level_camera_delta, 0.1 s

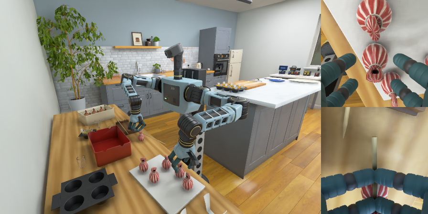R -168 489 935, 1 100 -1, 70 0 71, 0, tips 19 -6 109, 19 6 109, -19 6 109, -19 -5 108. L 81 456 558, -8 97 24, -94 1 -33, 44, tips 19 30 130, 19 -30 131, -19 -30 131, -19 29 131. Base. Camera 540, -1 32 95, 100 2 0

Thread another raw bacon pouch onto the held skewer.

R500500500t500508494i500486487m500486488r500514485 L496535508500500500498t500498500i500502500m500502500r500498500 B500500500
